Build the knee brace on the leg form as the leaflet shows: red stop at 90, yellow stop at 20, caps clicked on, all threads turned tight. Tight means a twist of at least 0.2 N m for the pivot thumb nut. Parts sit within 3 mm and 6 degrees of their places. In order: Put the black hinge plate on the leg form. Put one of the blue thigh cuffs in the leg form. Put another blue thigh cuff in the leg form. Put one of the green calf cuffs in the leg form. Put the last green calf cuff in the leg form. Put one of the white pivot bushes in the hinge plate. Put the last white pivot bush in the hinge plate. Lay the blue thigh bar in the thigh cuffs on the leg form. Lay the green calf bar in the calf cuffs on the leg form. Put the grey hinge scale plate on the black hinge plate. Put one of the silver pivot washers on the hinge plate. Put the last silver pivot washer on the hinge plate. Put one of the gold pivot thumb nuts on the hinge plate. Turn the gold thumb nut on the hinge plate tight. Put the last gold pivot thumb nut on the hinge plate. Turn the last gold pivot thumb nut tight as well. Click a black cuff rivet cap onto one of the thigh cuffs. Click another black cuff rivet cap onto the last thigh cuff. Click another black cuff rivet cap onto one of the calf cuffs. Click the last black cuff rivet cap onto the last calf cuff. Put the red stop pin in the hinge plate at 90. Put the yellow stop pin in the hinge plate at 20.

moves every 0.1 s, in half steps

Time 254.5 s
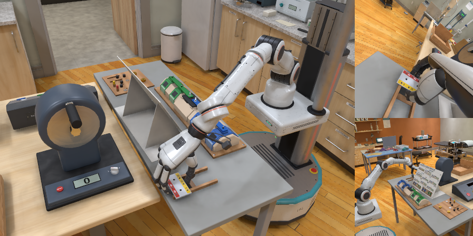C536 R507702428501600501410501456056t521527676i533605678m509605678r486557594l469555585e594620529

Rt500501500i500499500m500499500
Rt501508499i500498499m500498499r500501497l501501497
Rt501515498i499497499m500497498r500500496l501501496
Rt501515498i499495499m500495498r500500496
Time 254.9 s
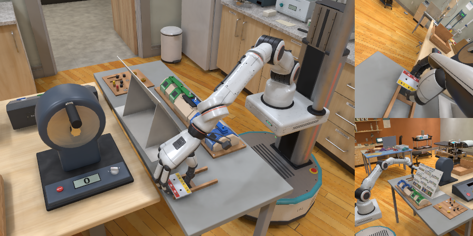C536 R507702428501600501410501456054t521529676i534604678m509604677r486557591l470556582e594620529

R502494501t501514498i499493499m500493498r500500496l501501496
R502488501i500492499r500500496
R500482503r500500496l501501497
R500476503r499501496l500501497
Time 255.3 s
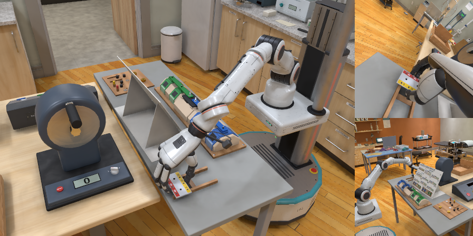C536 R507700428501600501410501456053t521529676i534604678m509604677r486557586l470557578e594620530

R500480503
Rr500501496l500501497
hold
Rr500501497l500501497
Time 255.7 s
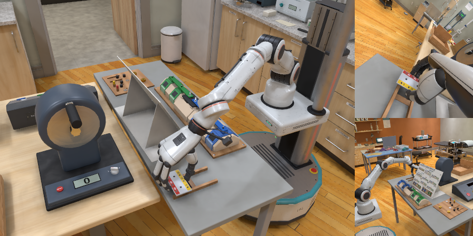C536 R507698428501600501410501456053t521529676i534603678m509604677r486558582l470558574e594620530

hold
Rr499502499
hold
Rr499502499
hold
R500484503
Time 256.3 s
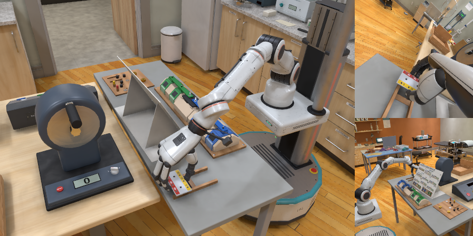C536 R507698428501600501410501456053t521529676i534603678m509604677r485561580l469559572e594620530

R500462503
R504438505
R507424510
R516418526
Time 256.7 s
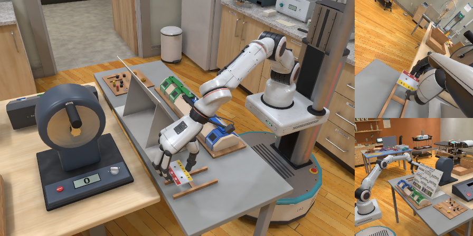C536 R508685429501600500410501456053t521529676i534603678m509604677r485561580l469559572e596617531

R531420549
R543436570
R552462582501498498500
R556484590
